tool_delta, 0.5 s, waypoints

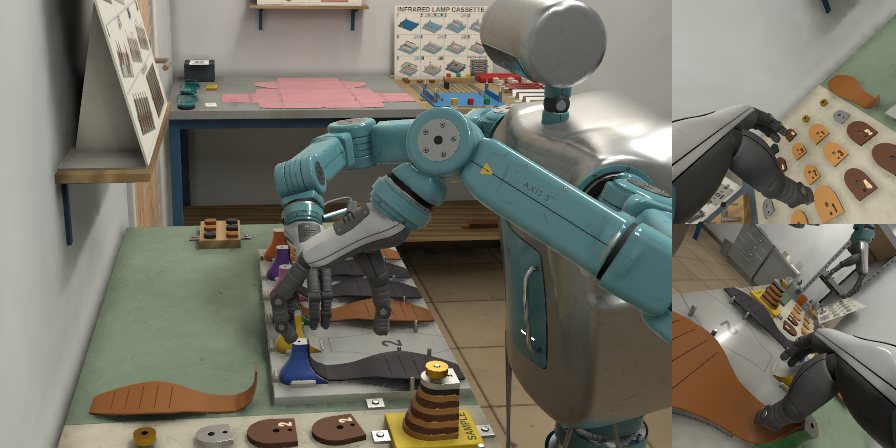R -20 556 1218, 1 98 -19, 12 -19 -98, 78, tips 16 1 124, 23 94 125, 6 94 125. L 6 395 833, 0 100 0, 99 0 13, 80, tips 15 1 124, 24 -94 125, 6 -94 125. Base. Camera 602, 1 32 95, 100 -2 0

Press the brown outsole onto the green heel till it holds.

R529488482506507500501t499500500i500500500m500500500 L500499500500500500501t500500500i500500500m500500500 B500500500
